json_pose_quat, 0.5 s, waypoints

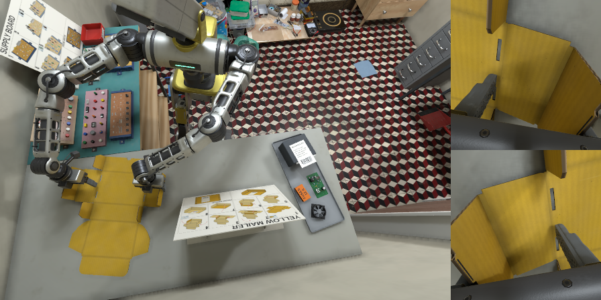R 570 -400 32, 13 8 -99, -9 99 7, 77. L 545 -96 31, 18 -5 -98, -7 100 -7, 77. Base. Camera 626 207 935, -32 -2 -95, -14 99 3
{"right": {"position": [0.570, -0.400, 0.032], "rotation": [0.069, -0.040, 0.996, 0.037], "gripper": 0.077}, "left": {"position": [0.545, -0.096, 0.031], "rotation": [0.088, -0.040, 0.995, -0.030], "gripper": 0.077}, "base": [0.000, 0.000, 0.000]}

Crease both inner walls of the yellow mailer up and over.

{"right": {"position": [0.569, -0.384, 0.059], "rotation": [0.069, -0.046, 0.996, 0.042], "gripper": 0.076}, "left": {"position": [0.546, -0.111, 0.060], "rotation": [0.088, -0.039, 0.995, -0.035], "gripper": 0.076}}
